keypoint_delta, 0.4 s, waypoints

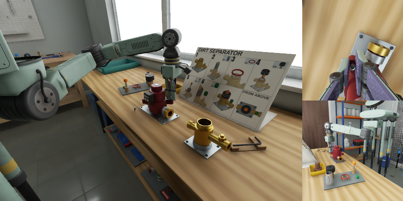R 77 294 624, 0 100 0, -57 0 -82, 9. Base. Camera 390, -3 45 89, 100 7 0

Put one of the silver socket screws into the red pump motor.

R494500498508500476492500524 B500500500
